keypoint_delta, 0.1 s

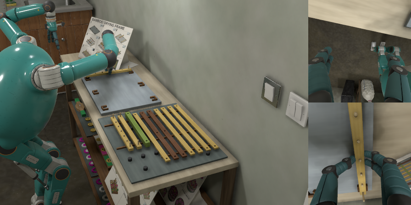R -281 906 2043, -4 100 5, -35 -6 93, 16, tips 0 -16 145, 12 16 146, -12 17 146. L -631 767 2163, 0 100 0, 51 0 -86, 126, tips 0 75 145, 12 -74 147, -12 -74 147. Base. Camera 958, 0 48 88, 100 0 0

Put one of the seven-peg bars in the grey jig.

R501510500493499514503501486t500526487i500479491m500478491 B500500500
